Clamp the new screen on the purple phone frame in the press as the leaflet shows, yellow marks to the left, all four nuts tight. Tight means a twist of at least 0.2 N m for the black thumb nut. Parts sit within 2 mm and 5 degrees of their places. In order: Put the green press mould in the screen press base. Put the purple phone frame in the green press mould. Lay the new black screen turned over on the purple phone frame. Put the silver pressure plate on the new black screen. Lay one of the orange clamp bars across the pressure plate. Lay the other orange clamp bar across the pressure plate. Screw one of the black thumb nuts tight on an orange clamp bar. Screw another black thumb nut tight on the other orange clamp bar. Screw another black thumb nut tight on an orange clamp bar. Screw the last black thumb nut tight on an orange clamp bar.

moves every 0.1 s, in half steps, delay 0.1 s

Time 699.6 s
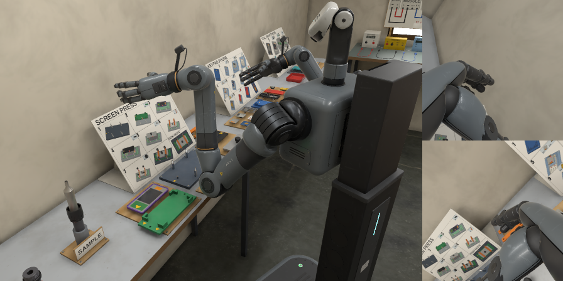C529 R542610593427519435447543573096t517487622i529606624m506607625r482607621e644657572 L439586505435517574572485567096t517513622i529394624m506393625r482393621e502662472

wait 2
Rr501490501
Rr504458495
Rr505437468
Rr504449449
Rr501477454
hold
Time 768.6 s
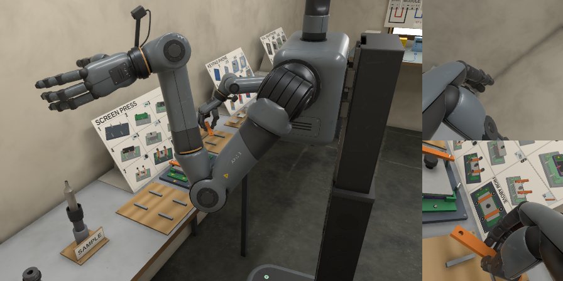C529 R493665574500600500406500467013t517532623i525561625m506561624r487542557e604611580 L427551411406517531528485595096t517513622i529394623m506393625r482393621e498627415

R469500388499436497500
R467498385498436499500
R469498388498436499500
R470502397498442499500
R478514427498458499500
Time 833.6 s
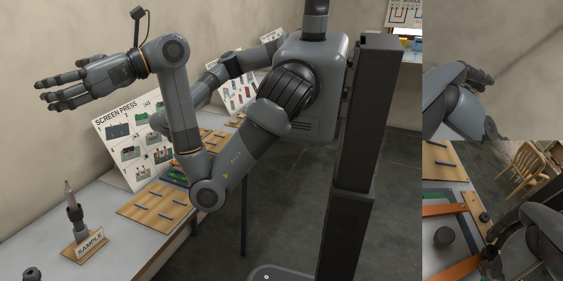C529 R483670512501600499599500514027t516526623i526569624m506568624r487540566e519590559 L427551411406517531528485595096t517513622i529394623m506393625r482393621e498627415

hold
R500500500500502500500t500502500i500499500m500498500
R500500500500506500500t500504500i500496500m500496500
R500500500500522500500m500496500
R502500501500542500500t500499500i500496500m500496500
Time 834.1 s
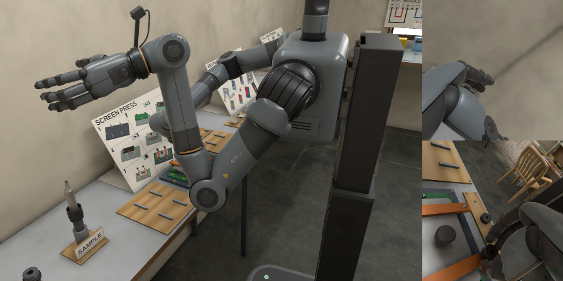C529 R483670512501600500599499513024t516527623i525568624m506567624r487540566e519590559 L427551411406517531528485595096t517513622i529394623m506393625r482393621e498627415

R501502503500572500500i500496500m500497500
R502502501500598500500t502510498i500497499m500496499r500500499e541508554
R502500501499610502500t503522494i499492497m500492496r500500497
R500498500499612502500t504529490i499488496m500488494
R502498501498612499500t503527490r500500497e573502570
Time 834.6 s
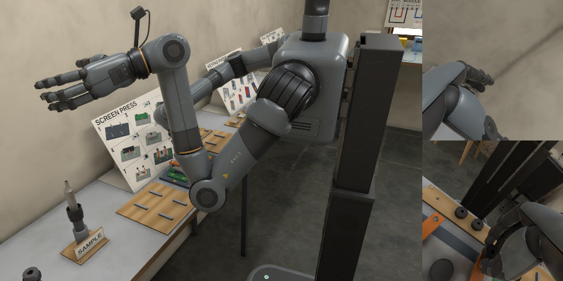C529 R483670512500600500576500435017t517530623i525563624m506563624r487540564e532593574 L427551411406517531528485595096t517513622i529394623m506393625r482393621e498627415

R502498501498610499500i499487496m500487494r500500497
R502500501499608502500t503524491m500487495r500500497
R502500501499604502500t503522492i499489496m500488495r500500497
R500500500499598502500t503520494i499489497m500489496r500500497
R500500500499590502500t503519494i499490497
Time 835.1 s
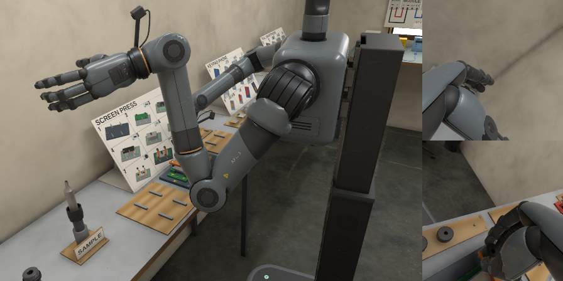C529 R483670512501600500493501400016t516531623i525564624m506564624r487540560e548592586 L427551411406517531528485595096t517513622i529394623m506393625r482393621e498627415

R500500500499586502500t502517494m500490496r500501498
R501500498499586502500t502516495i499491497
R501500498499588502500t502515495m500491496r500501499
R500500500501596503500t502516495r500501499
R500500500501606503500t502517495r500501499
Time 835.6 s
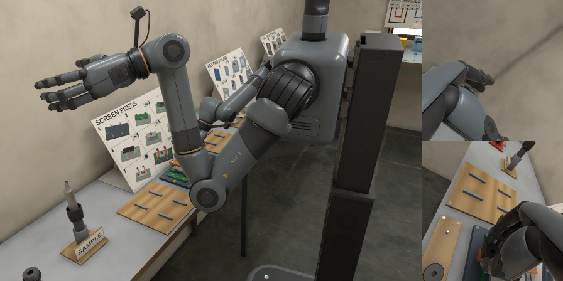C529 R483670512502600499416501446017t516530623i525564624m506564624r487541557e570610584 L427551411406517531528485595096t517513622i529394623m506393625r482393621e498627415

R498500499501612503500t502518494i499490497m500490496r500501499
R498500499502614501500e508590401
R499500502502614501500t502519494r500501500
R499500502504612501500
R500498500504578499500
